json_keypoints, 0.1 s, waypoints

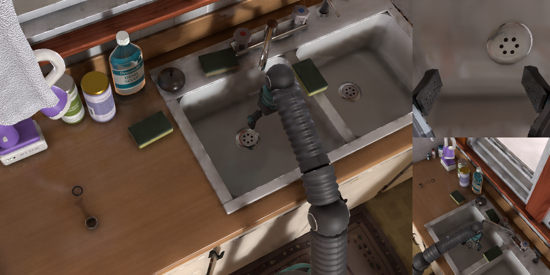R 619 -66 89, 0 0 -100, 0 100 0, 96. Camera 95 497 1407, 37 -25 -89, -46 -88 5
{"arm": {"points": [618.7, -65.9, 209.5, 618.7, -123.9, 89.5, 618.8, -7.9, 89.5]}}

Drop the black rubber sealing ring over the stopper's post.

{}
